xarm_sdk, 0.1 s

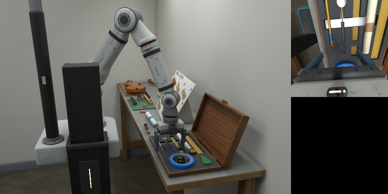R -139 -356 45, 0 0 -100, 4 -100 0, 110. Base. Camera -1103 -70 582, 94 -17 -29, -18 -98 -1
arm.set_servo_cartesian([-138.6, -355.9, 45.3, 180.0, -0.2, 2.2])
arm.set_gripper_position(850)
base.move(0.0, 0.0, 0.0)

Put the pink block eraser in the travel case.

arm.set_servo_cartesian([-121.8, -354.5, 89.1, 180.0, -0.3, 2.2])
arm.set_gripper_position(541)
